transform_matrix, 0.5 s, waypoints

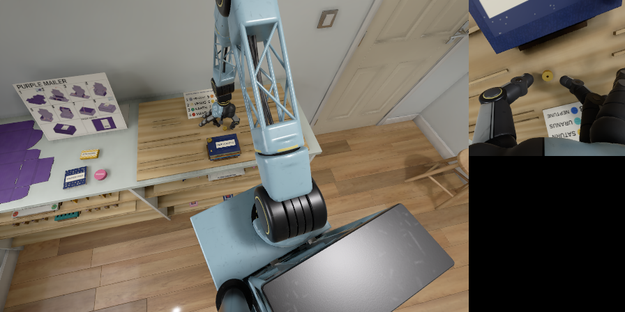R 638 -82 53, 1 0 -100, 59 80 1, 51, tips 0 -38 176, 30 125 157, 0 36 178, -30 122 160. Camera -1 175 939, 44 -21 -87, -44 -90 0
matrix: -0.805 0.594 0.010 0.638 0.594 0.805 0.002 -0.082 -0.007 0.008 -1.000 0.053; gripper: 0.051; thumb: 0.000 -0.038 0.176; index: 0.030 0.125 0.157; middle: 0.000 0.036 0.178; ring: -0.030 0.122 0.160

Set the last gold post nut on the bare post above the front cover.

matrix: -0.804 0.594 -0.002 0.641 0.594 0.804 -0.002 -0.081 0.000 -0.002 -1.000 0.033; gripper: 0.025; thumb: 0.000 -0.024 0.176; middle: 0.000 0.022 0.178; ring: -0.030 0.125 0.157
